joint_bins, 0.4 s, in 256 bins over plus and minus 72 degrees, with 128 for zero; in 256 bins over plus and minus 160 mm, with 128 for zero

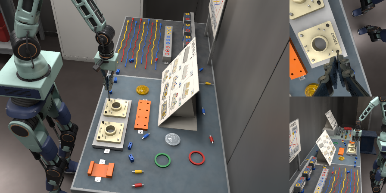R joints -32 18 -28 134 15 32 -92, 362 35 140, -1 -1 -100, -100 9 1, 4. Torso joints 452. Base. Camera 589 -889 1001, -4 71 -70, 99 9 4

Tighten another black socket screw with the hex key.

144 126 146 128 117 127 49 0 127 128 128 128
